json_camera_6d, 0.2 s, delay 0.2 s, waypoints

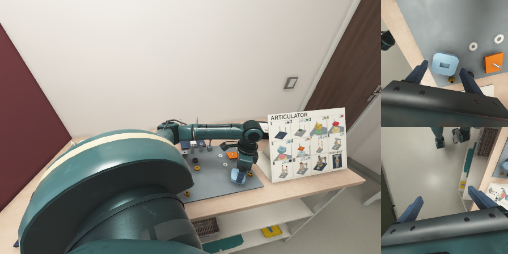R 386 138 44, 0 85 53, -50 -46 73, 110. L 210 191 546, 0 85 53, 33 -50 80, 78. Base. Head 60 32. Camera 512, 0 -85 -53
{"right": {"position": [0.386, 0.138, 0.044], "rotation": [-0.864, 0.269, -0.425, -0.503, -0.462, 0.731], "gripper": 0.110}, "left": {"position": [0.210, 0.191, 0.546], "rotation": [-0.944, -0.174, 0.279, 0.329, -0.504, 0.799], "gripper": 0.078}, "base": [0.000, 0.000, 0.000], "head": [1.044, 0.564]}

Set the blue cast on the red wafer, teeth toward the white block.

{"right": {"position": [0.386, 0.138, 0.044], "rotation": [-0.864, 0.269, -0.425, -0.503, -0.462, 0.731], "gripper": 0.110}, "left": {"position": [0.210, 0.210, 0.558], "rotation": [-0.945, -0.174, 0.278, 0.328, -0.504, 0.799], "gripper": 0.078}, "base": [0.000, 0.000, -0.001], "head": [1.042, 0.564]}
